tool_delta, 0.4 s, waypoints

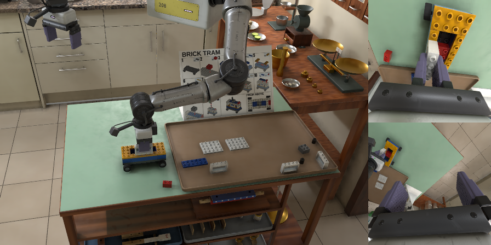R -375 521 1100, 0 100 0, -88 0 47, 94. L -114 860 972, 0 100 0, -20 0 98, 14. Base. Camera 958, 2 61 79, 100 -4 0

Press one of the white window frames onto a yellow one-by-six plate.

L499501505500500500486 B500500500
